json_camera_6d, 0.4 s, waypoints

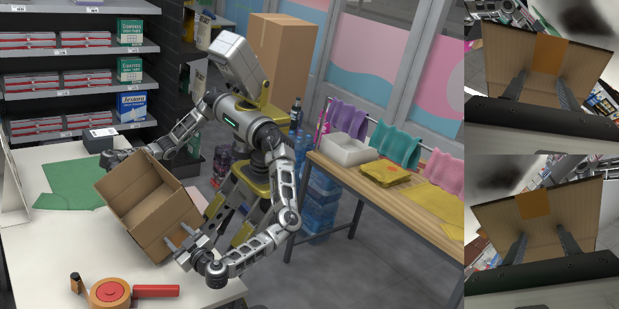R -347 114 1484, 62 44 -65, 74 -61 29, 56. L -170 242 1289, -62 -40 68, -73 62 -30, 56. Base. Camera 956, 12 -88 -46
{"right": {"position": [-0.347, 0.114, 1.484], "rotation": [0.269, 0.658, 0.703, 0.741, -0.608, 0.285], "gripper": 0.056}, "left": {"position": [-0.170, 0.242, 1.289], "rotation": [0.298, 0.676, 0.674, -0.729, 0.617, -0.297], "gripper": 0.056}, "base": [0.000, 0.000, 0.000]}

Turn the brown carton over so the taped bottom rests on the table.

{"right": {"position": [-0.346, 0.129, 1.487], "rotation": [0.036, 0.786, 0.617, 0.794, -0.397, 0.460], "gripper": 0.056}, "left": {"position": [-0.174, 0.253, 1.298], "rotation": [0.093, 0.830, 0.550, -0.787, 0.399, -0.470], "gripper": 0.056}, "base": [0.000, 0.000, 0.000]}
